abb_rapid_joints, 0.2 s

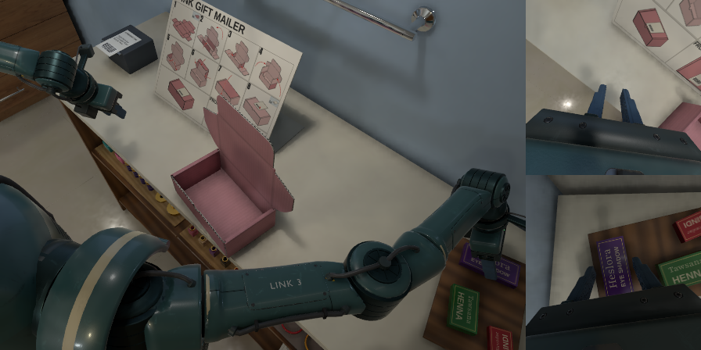R joints 71 67 -76 35 -119 73 -103, 401 -779 42, -11 -47 -88, -98 22 0, 66. L joints 116 30 -119 112 -102 62 -96, 496 103 132, 44 -1 -90, -2 -100 0, 26. Torso joints 357. Base. Camera -41 -420 771, 57 17 -80, 28 -96 0
T_ROB_R: MoveAbsJ [70.6,66.8,-76.4,35.2,-119.1,73.2,-103.5], vmax, fine, tool0;
T_ROB_R: g_MoveTo 65.9;
T_ROB_L: MoveAbsJ [116.3,29.8,-119.5,111.9,-101.8,62.1,-96.2], vmax, fine, tool0;
T_ROB_L: g_MoveTo 26.5;
Set_torso [356.6];
Set_base [0.0,0.0,0.0];

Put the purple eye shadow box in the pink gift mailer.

T_ROB_R: MoveAbsJ [69.0,66.1,-76.4,34.3,-118.4,71.5,-103.2], vmax, fine, tool0;
